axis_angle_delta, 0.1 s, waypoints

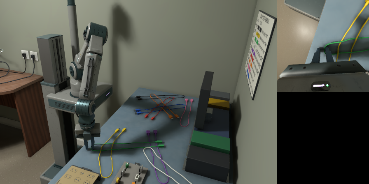R 341 -369 18, 0 5 -100, 89 46 2, 18. Base. Camera 839 -1073 710, -31 85 -43, 93 36 3

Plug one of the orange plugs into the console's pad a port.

position: 0.3 0.3 4.5; rotation: -0.50 0.86 -0.07 0.6; gripper: 2.4
base: 0.0 0.0 -0.1
